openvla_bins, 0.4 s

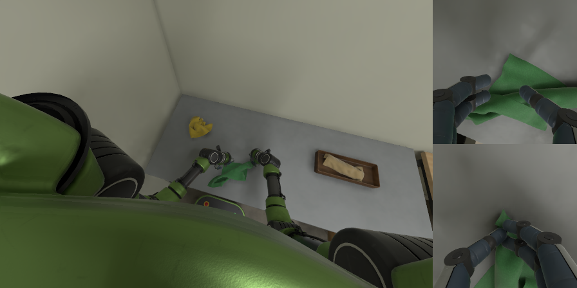R 239 109 1020, 3 33 94, 51 80 -30, 0, tips 0 -7 146, 12 6 148, -12 1 146. L 47 127 975, 7 40 92, 96 -29 5, 37, tips 0 28 146, 12 -26 147, -12 -26 146. Base. Head 18 66. Camera 1804, 0 -41 -91

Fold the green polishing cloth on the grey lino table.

128 128 128 128 128 128 0 128 128 128 128 128 128 128 128 128 133 124 133 129 112 96 75 128 128 128 128 128 128 128 128 128 128 128 128 128 128
